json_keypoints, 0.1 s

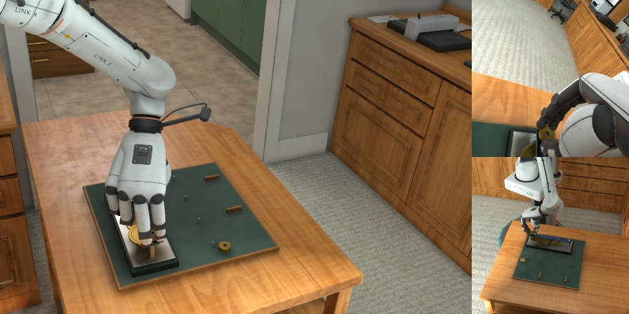R 457 298 108, 0 0 -100, -10 -100 0, 15, tips 13 48 177, 38 79 178, 14 89 178, -14 59 88, -31 58 79. Base. Camera 506 -515 792, 11 84 -53, 99 -9 7
{"arm": {"points": [457.2, 297.8, 227.6, 458.8, 315.0, 107.6, 455.4, 280.2, 107.6], "thumb": [13.2, 47.8, 176.9], "index": [37.6, 79.3, 178.0], "middle": [14.5, 89.0, 178.1], "ring": [-13.8, 58.5, 88.4], "little": [-30.8, 58.1, 79.2]}, "base": [0.0, 0.0, 0.000]}

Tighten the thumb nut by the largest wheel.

{"arm": {"points": [457.2, 297.8, 227.3, 458.2, 308.9, 107.3, 456.0, 286.4, 107.4], "thumb": [24.2, 55.8, 174.9], "index": [31.6, 80.3, 177.0], "middle": [8.5, 79.0, 176.1], "ring": [-13.9, 58.6, 88.6], "little": [-30.5, 58.1, 79.2]}}
